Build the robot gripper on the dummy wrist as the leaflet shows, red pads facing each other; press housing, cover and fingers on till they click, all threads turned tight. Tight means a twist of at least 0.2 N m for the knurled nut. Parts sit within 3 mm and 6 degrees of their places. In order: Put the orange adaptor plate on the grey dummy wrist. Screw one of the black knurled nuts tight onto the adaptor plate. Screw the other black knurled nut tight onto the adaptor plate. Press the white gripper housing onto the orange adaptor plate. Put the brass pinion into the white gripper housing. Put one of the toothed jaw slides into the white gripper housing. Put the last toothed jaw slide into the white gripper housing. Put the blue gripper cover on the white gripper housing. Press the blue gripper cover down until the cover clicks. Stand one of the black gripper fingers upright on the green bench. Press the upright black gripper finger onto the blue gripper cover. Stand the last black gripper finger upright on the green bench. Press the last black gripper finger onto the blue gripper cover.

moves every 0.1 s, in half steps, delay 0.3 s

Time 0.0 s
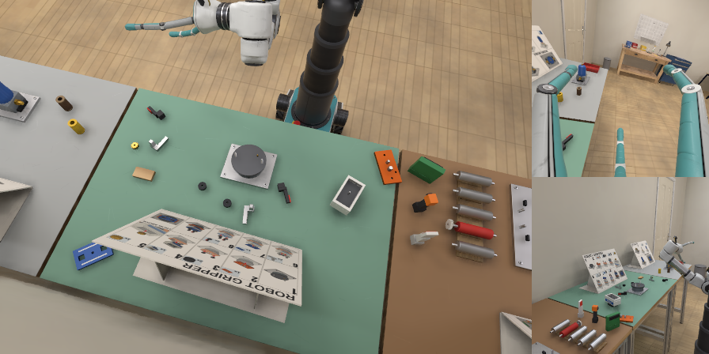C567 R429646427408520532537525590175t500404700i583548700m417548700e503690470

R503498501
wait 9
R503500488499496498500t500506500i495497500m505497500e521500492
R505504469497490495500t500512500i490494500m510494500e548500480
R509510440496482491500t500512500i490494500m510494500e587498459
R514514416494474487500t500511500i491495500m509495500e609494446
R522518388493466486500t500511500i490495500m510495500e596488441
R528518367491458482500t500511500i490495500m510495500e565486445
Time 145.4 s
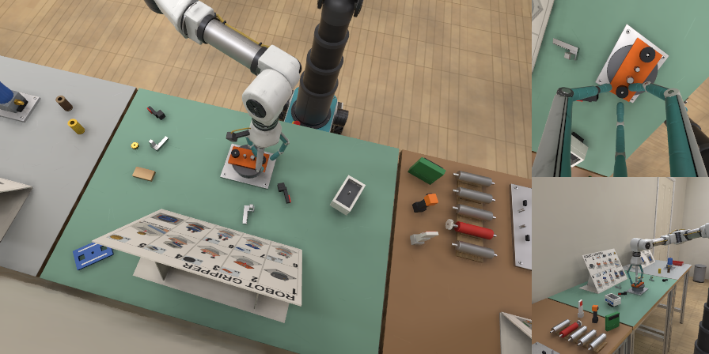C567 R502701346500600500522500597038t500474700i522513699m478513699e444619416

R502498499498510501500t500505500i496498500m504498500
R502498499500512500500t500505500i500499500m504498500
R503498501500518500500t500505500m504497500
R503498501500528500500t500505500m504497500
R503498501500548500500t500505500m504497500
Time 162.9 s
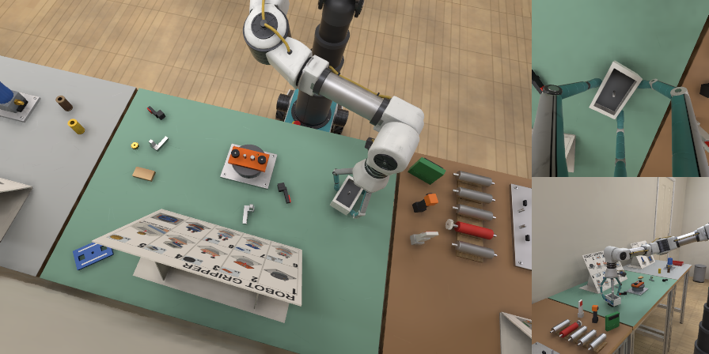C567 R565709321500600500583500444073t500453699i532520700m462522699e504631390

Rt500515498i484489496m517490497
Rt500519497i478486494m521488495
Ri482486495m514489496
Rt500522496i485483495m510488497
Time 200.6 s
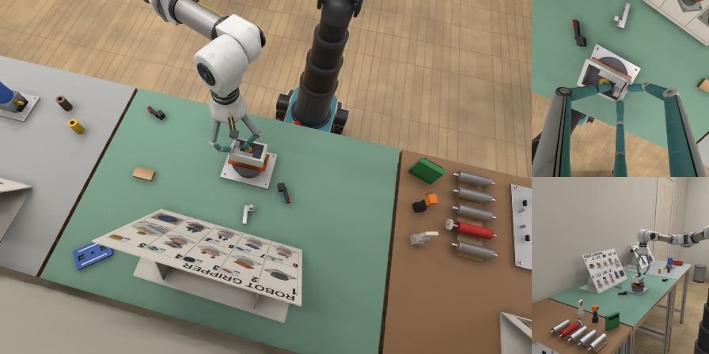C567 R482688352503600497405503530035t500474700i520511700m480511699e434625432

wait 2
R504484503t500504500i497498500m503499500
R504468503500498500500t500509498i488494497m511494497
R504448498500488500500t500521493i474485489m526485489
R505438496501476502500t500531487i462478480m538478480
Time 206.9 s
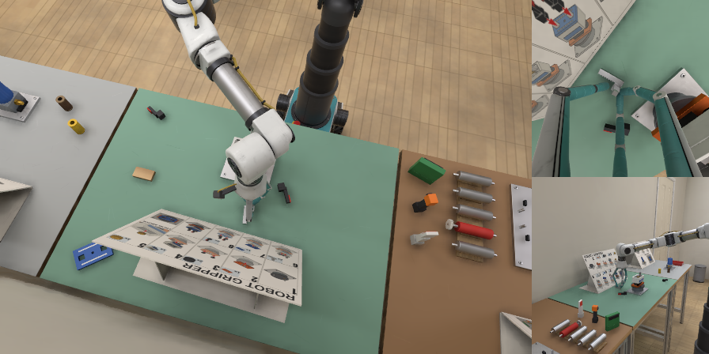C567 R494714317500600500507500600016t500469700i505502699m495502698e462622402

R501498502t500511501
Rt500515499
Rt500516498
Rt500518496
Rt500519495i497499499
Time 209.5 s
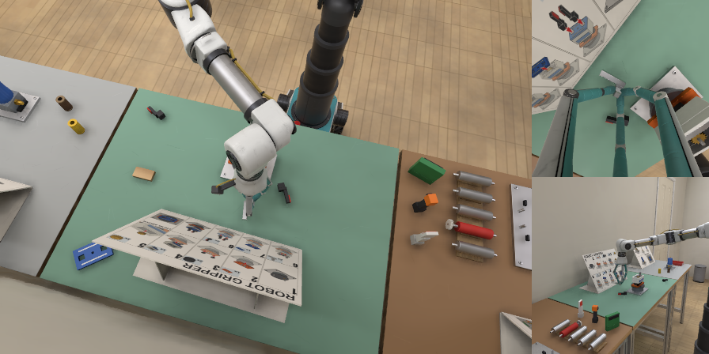C567 R494705317500600500507500600006t500484699i505503699m495503699e459619402

R514442511500510500500
R525422521501520502500
R544406537501536502500
R560400551501552502500
R568402565501568502500
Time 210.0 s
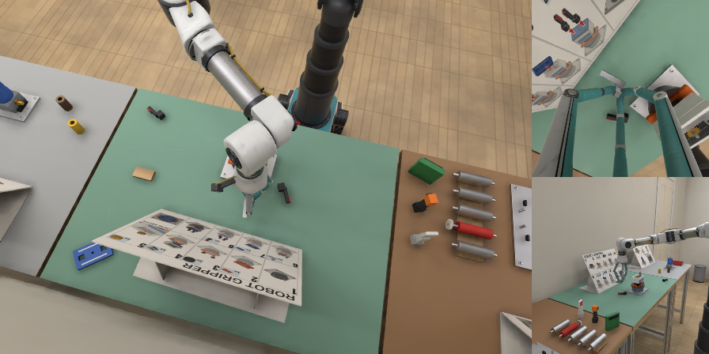C567 R495700318500600500510500600006t500484699i505503699m495503699e458615402

R569412571501580502500e480472509
R563426572501590502500e484476508
R552438568501594502500
R537452564501596502500
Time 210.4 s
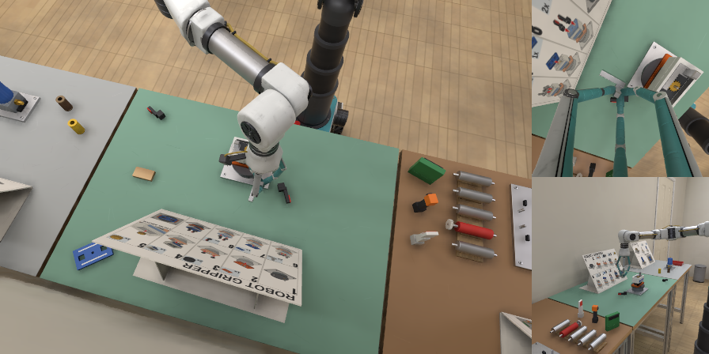C567 R504685326499600500539500592006t500484699i505503699m495503699e454610404

R521462559501596502500
R500474551501598502500
R484486545501598502500
R467498538499596503500
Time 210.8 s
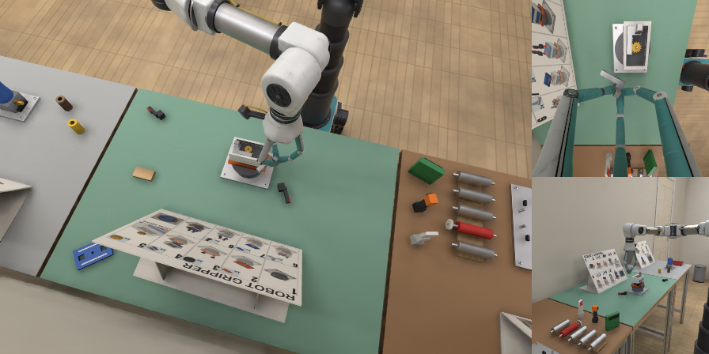C567 R511675337498600500580501560006t500484699i505503699m495503699e451607406

R456510529499590503500e467508533
R453526522499578503500e468512535
R454538515501562502500
R469540510501540502500
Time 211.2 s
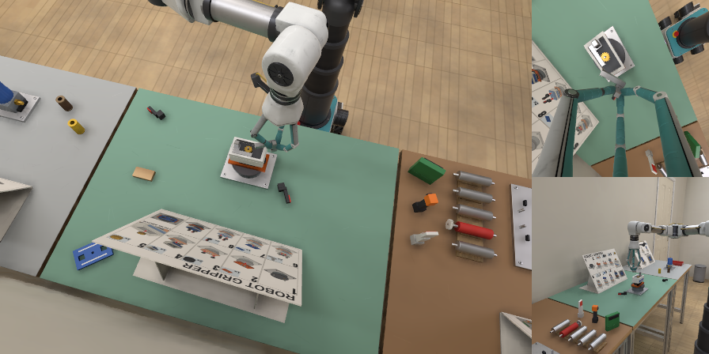C567 R508673344497600501600502510006t500484699i505503699m495503699e446609411

R482534504501522502500
R495522503
hold
hold
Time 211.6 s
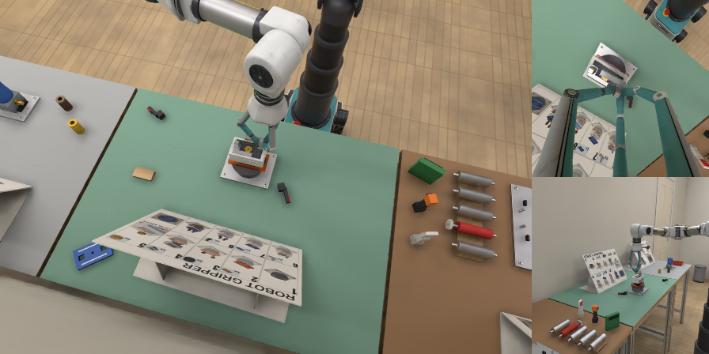C567 R501679347497600502597503476006t500484699i505503699m495503699e443611414

hold
hold
hold
hold
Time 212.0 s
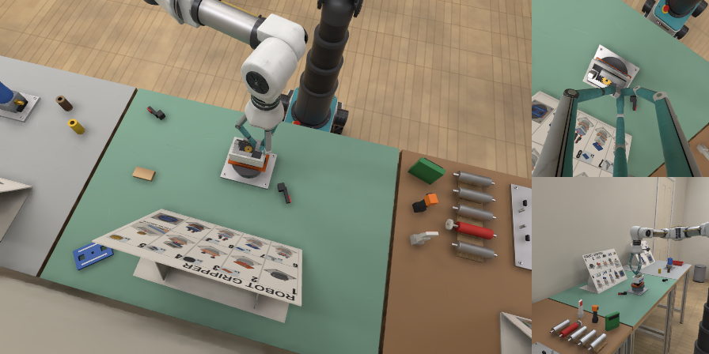C567 R500681347497600502596504474006t500484699i505503699m495503699e443612415

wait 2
R503498501
R503502501
R503506501
R504510500
R504512498
R503512501498502501500
R503512501
R502512504
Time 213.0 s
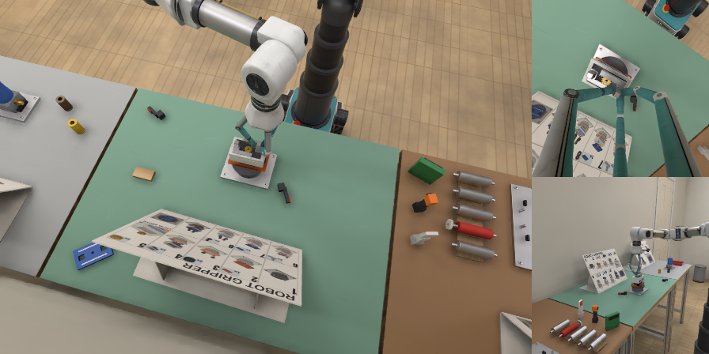C567 R500683346497600502596504474006t500484699i505503699m495503699e443613415

R503510501500500500500
R503510501
R503510501
R503512501
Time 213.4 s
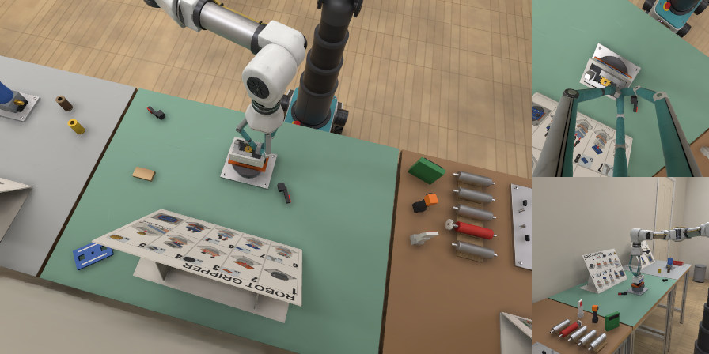C567 R500686346497600502596504473006t500484699i505503699m495503699e443614415

R503512501
R503510501
R504510503
R503496501
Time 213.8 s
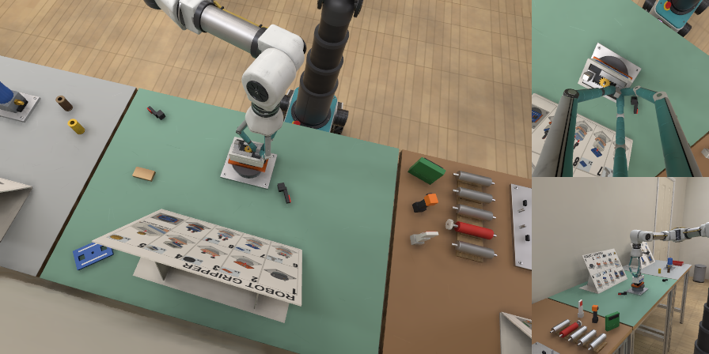C567 R500688346497600502596504473005t500484699i505502698m496503698e443615415

R503496501
hold
hold
hold
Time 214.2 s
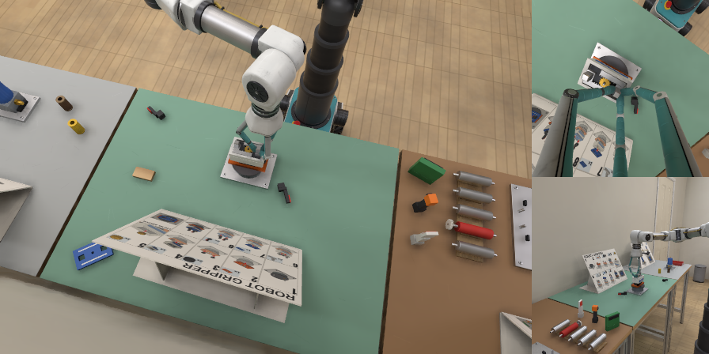C567 R500688346497600502596504473005t500484700i505502698m496502698e443615415

hold
Rt500516495i493490496m507490496
Rt500503499i499498499m501498499
Rt500499500i501500500m499500500
Rt500499500i501500500m498500500
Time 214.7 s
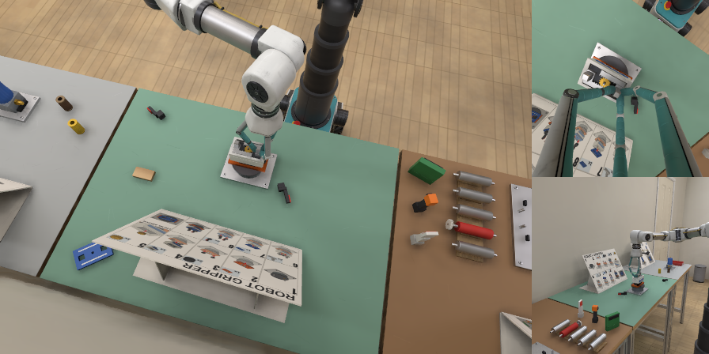C567 R500688346497600502596504473005t500483700i505502698m496502698e443615415

Rt500498500i502500500m498500500
Rt500498500i502501500m498501500
Rt500493499i511506500m490506500
Rt500492499i514508500m486508500
Rt500495500i511506501m489506501
Rt500501501
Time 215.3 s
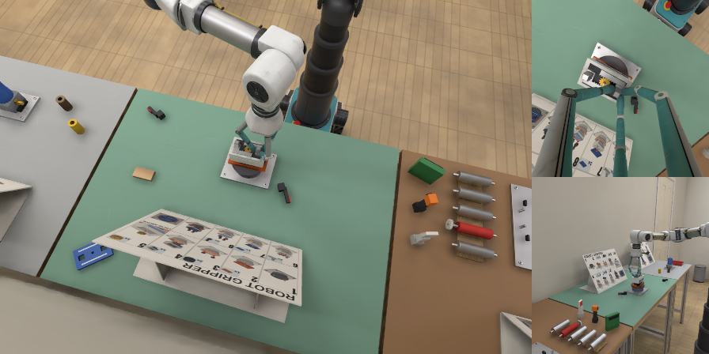C567 R500688346497600502596504473013t500479700i508504699m493504699e443615415

Rt500504501
Rt500503500m498501500
Rm498501500
hold
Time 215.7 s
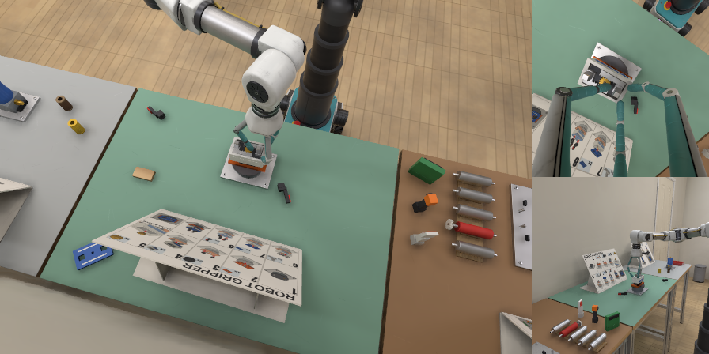C567 R500688346497600502596504473035t500474700i520511699m481511699e443615415

hold
R504488503
R504476503
R503458501
R503448501
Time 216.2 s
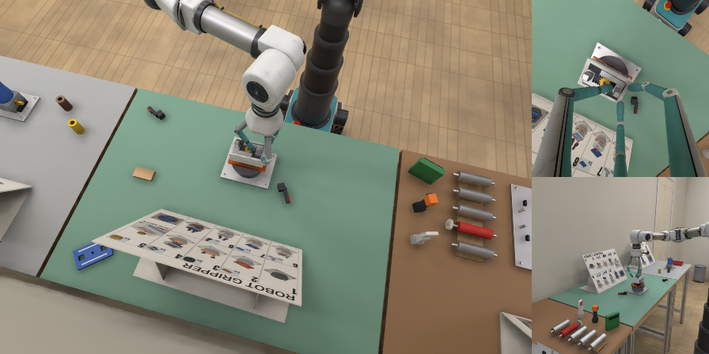C567 R500687346497600502596504473034t500476700i520511700m479512699e443615415

R501450502
R501462502
R503476501
hold
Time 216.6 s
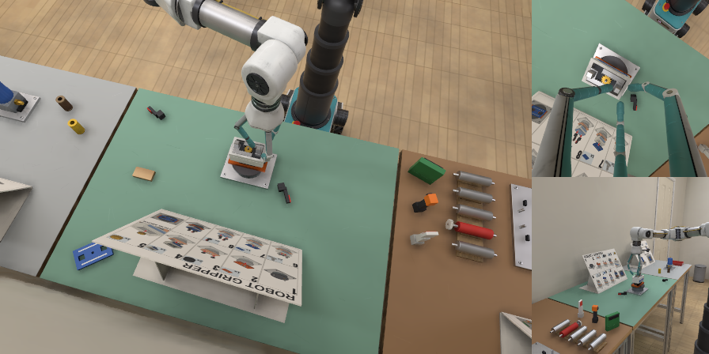C567 R500680346497600501596504473035t500476700i520511700m479512699e443612415

hold
hold
hold
B500499503
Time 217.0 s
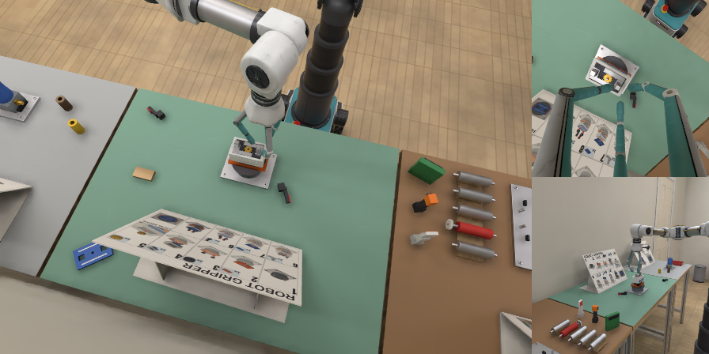C567 R500678346497600502596504473035t500476700i520511700m479512699e443611414

B499495510
B498489521
B497483532
B496477543
R497498503 B496472553
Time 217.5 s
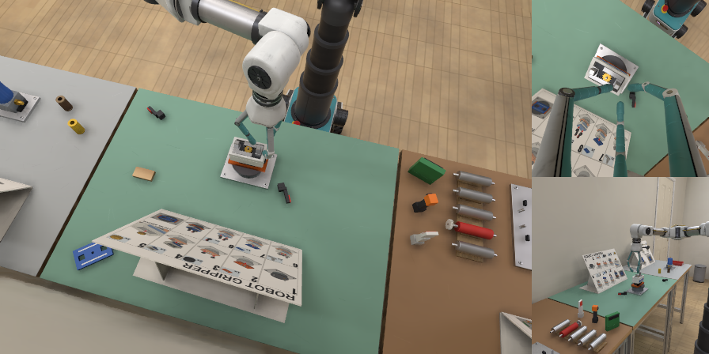C567 R502678345496600502597504475035t500476700i520511700m479512699e443611412

B496468562
B495465569
B495462574
B495460578
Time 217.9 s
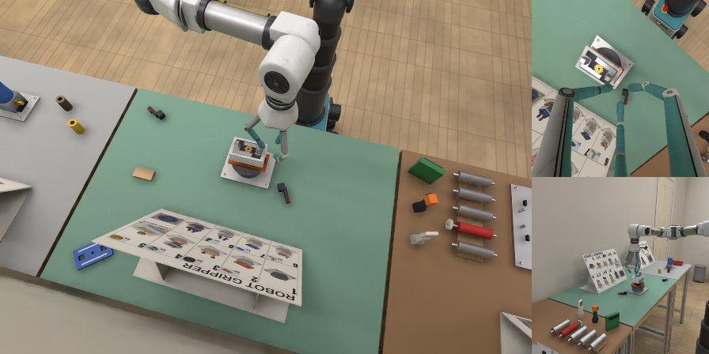C567 R510678343496600501599504488035t500476700i520511700m479512699e442611400

B495458581
B495458582
B495458581
B495460578
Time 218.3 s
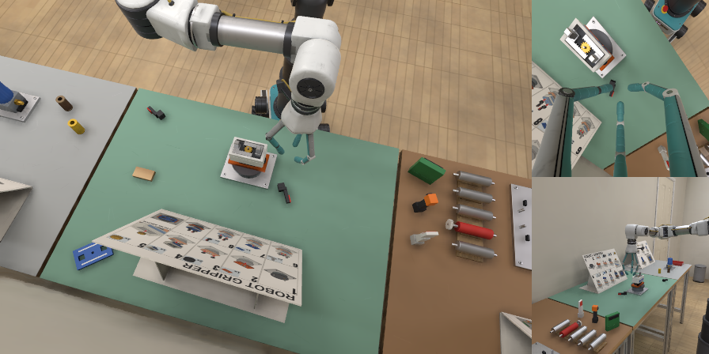C567 R523678340496600500599504510035t500476700i520511700m479512699e445611380

B495463573
B495466567
B496469560
B496473552
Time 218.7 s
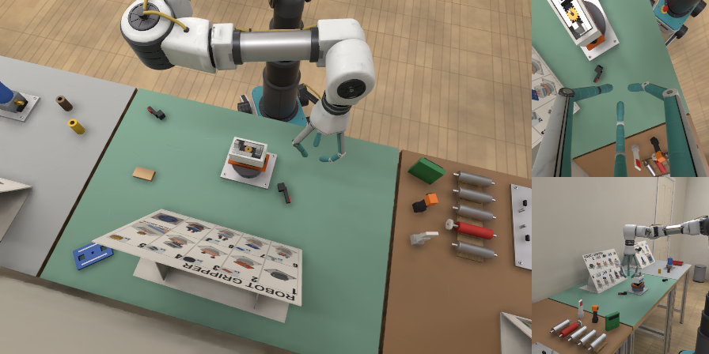C567 R538678341496600500594504533035t500476700i520511700m479512699e453611362

B497479542
B497485531
B498490519
hold
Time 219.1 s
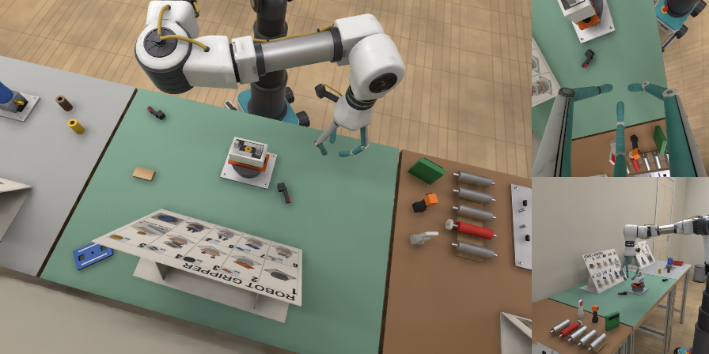C567 R549678344496600499587504549035t500476700i520511700m479512699e461611351

hold
hold
hold
hold
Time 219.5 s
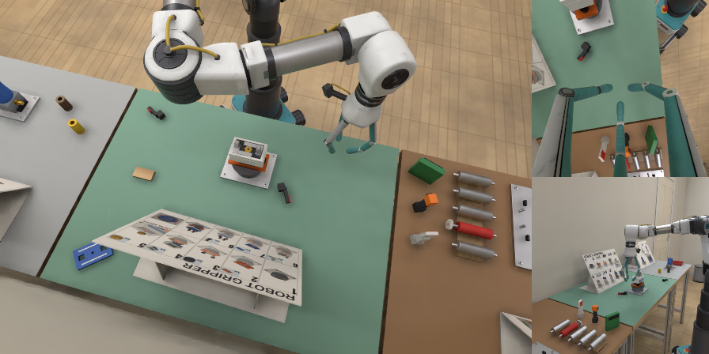C567 R552678345496600499585504553035t500476700i520511700m479512699e463611349

hold
R488490504500506500500t500495500i505503500m496502500
R475482507500514500500t500489500i510506500m491505500
R447476513498528499500t500484500i514508500m487508500
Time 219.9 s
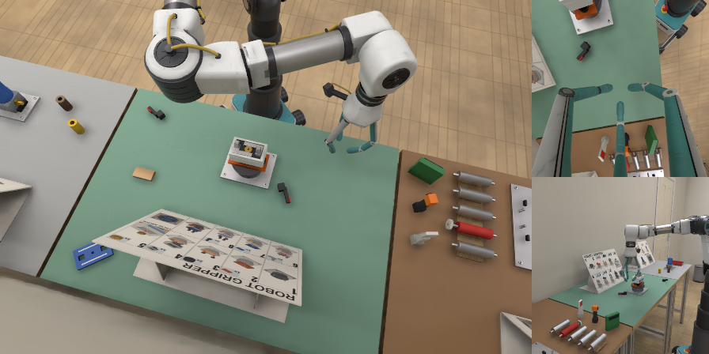C567 R552678345496600499585504553035t500476700i520511700m479512699e463611349

R419476519498544499500t500483500i515509500m485509500
R385480523498562499500t500483500i515509500m484509500
R360484526498578499500t500486500i513508500m487507500
R345488526498588499500
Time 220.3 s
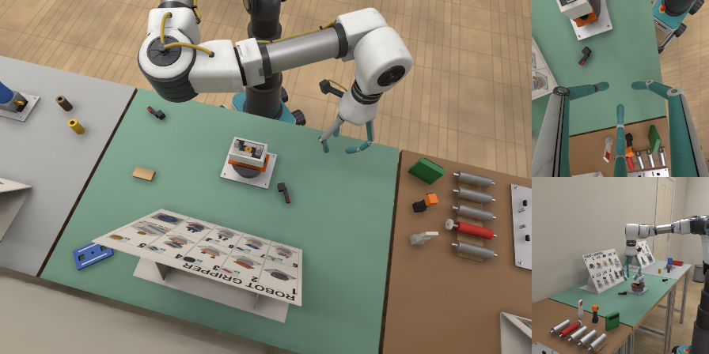C567 R547675346497600499590504544061t500462700i532518700m469518699e456610349

R337492525498594499500
R335496520498600499500
R334500515498602499500
R334502511498606499500
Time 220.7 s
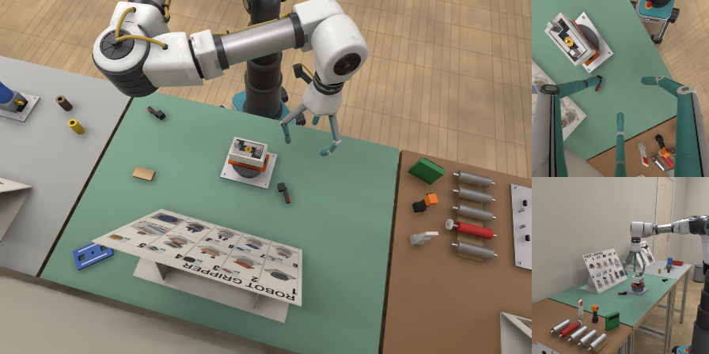C567 R524673349497600498600503502095t500446700i547527700m454526699e431609354

R335504507498608499500
R334506500498612499500
R334508494498614499500
R336510485498616499500
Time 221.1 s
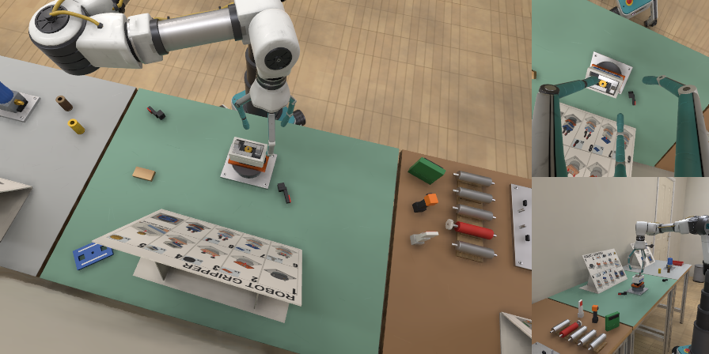C567 R496673351498600498584501446095t500446700i547527700m454527699e405605368

R338512480498618499500
R343514473498618499500
R346516466498620499500e438456605
R351518457498620499500
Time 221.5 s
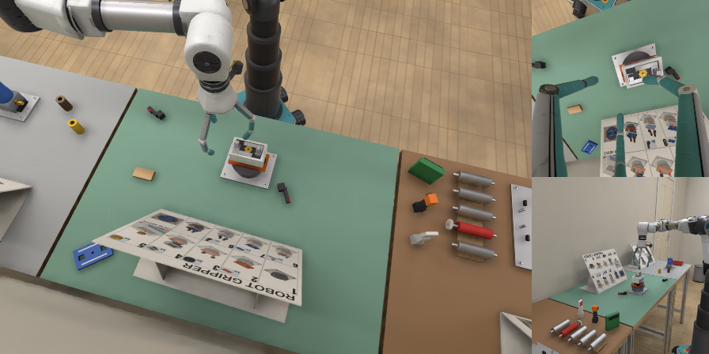C567 R469675349498600499534500406095t500446700i547527700m454527699e384596388

R356520451498620499500
R361522444498620499500
R366524437498620499500
R373526429497620501500
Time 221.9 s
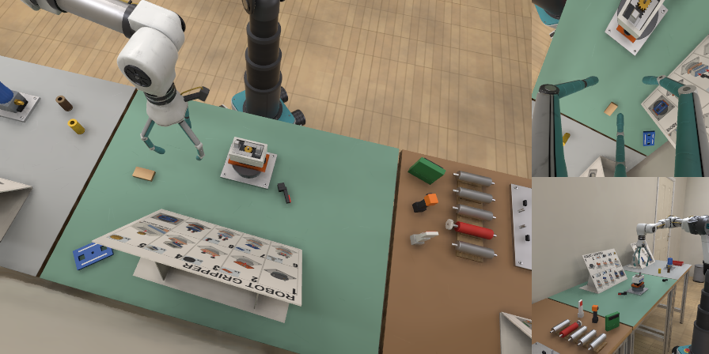C567 R444678343499600500467499406095t500446700i547527700m454527699e375589403

R378528423497620501500
R385532417497620501500e509514478
R390534408497620501500e515522463
R397538402497620501500e521534448
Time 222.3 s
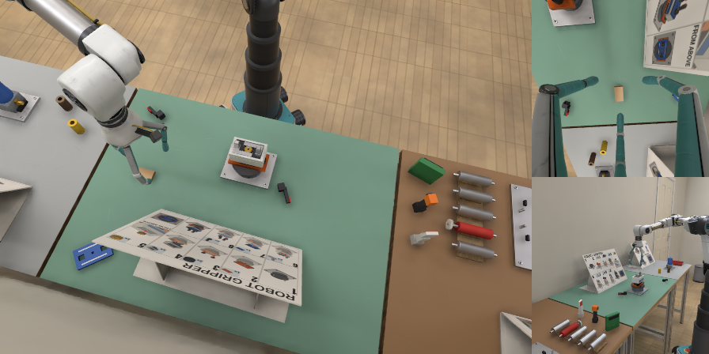C567 R422683332499600500415500448095t500446700i547527700m454527699e374588407

R401540393497620501500
R407548389497618501500
R415556386497616501500
R426562388497606501500
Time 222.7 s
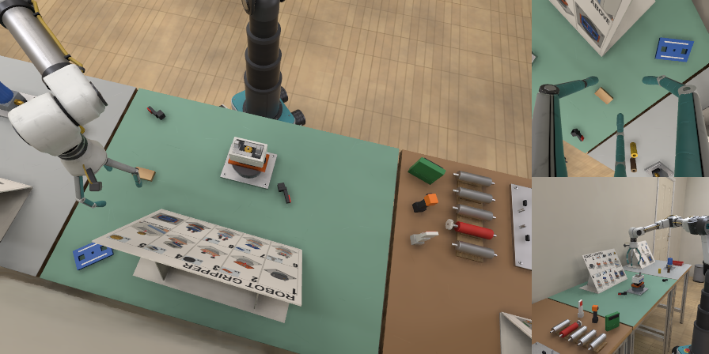C567 R404689316500600501401500514095t500446700i547527700m454527699e377592400

R439566400497594501500
R457564420497574501500
R471562443499554502500
R484552465499532504500
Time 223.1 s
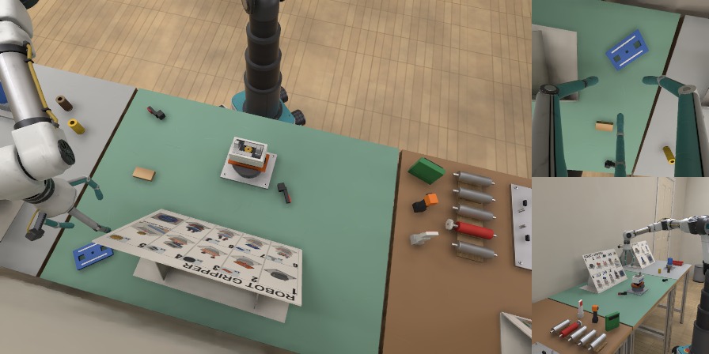C567 R389699297501600501430500571095t500446700i547527700m454527699e387600384

R494540483499518504500
R498524495
R501510503497502501500
hold
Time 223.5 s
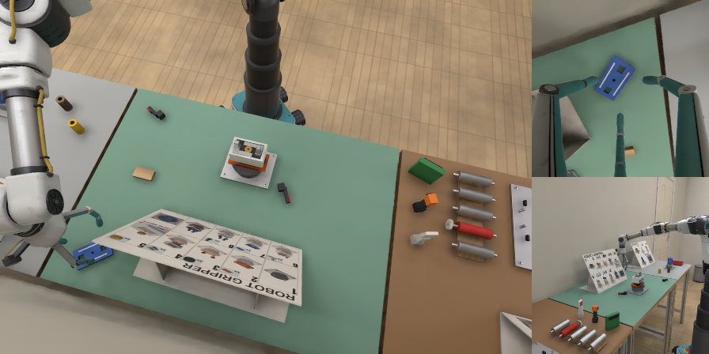C567 R384709287501600501454499589095t500446700i547527700m454527699e397607374

hold
hold
hold
hold
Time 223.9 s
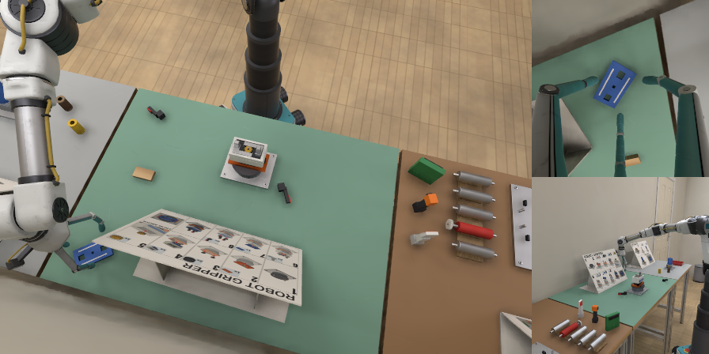C567 R384712286500600500456500590095t500446700i547527700m454527699e398608374

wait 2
R503502503t500504500i496498500m503498500
R504510501i495497500m506497500
R504520500t500501500i499499500m502499500
R504526500t500502500i498499500m502499500
R506524502t500501500i500500499m499500500
R503518503i499499500
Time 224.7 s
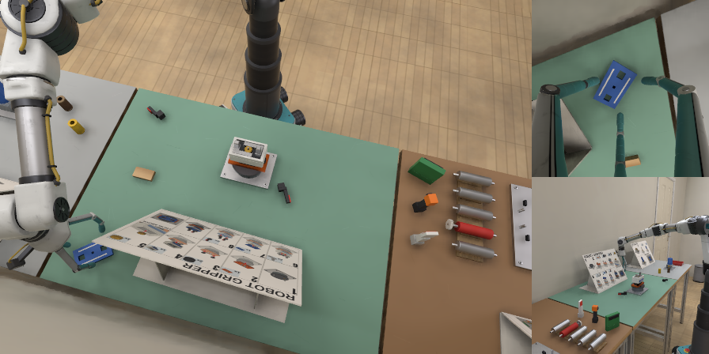C567 R384713286500600500456500590087t500449700i543525700m457525699e399609373

hold
hold
hold
hold
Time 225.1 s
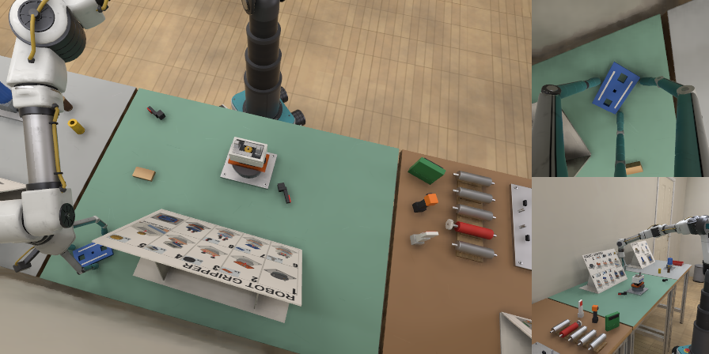C567 R384717285500600500456500590087t500450700i543525699m457525699e401611372

Rt500505500i496497500m505498500
hold
hold
Rt500505500i496497500m504497500
Rt500505500m504497501
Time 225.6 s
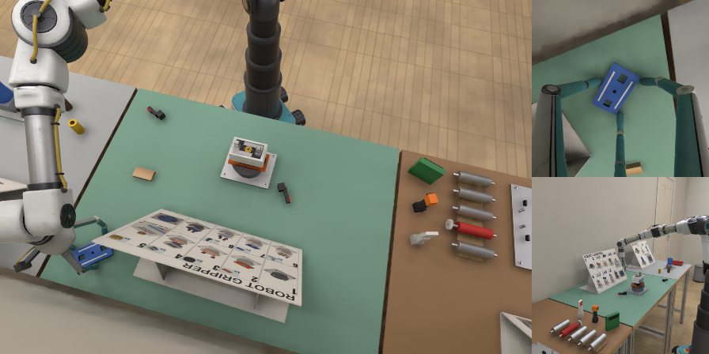C567 R384717285500600500456500590084t500452700i542525699m458524699e401611372

Rt500505500i496497501
Rt500500499i496498500m504497500
Rt500499500i496498500m500500501
Rm500501500
Ri496498500m500501500
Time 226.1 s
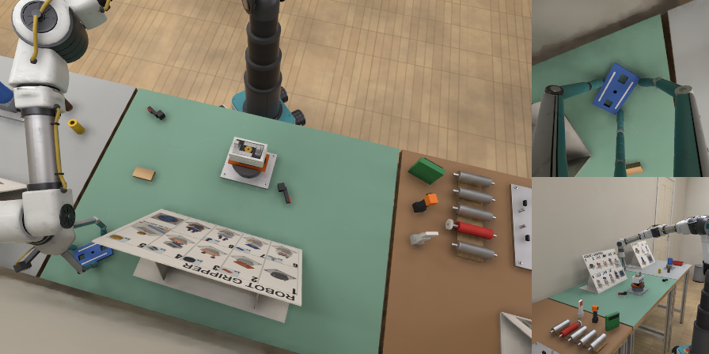C567 R384717285500600500456500590077t500455699i539522699m461522699e401611371

Ri496498500
hold
Ri496497500
hold
Rt500503500m504498500
Rt500508499i491494499m510494499
Rt500512498i486491498m515491498
Rt500512498i486491498
Rt500515498i487490498m510491499
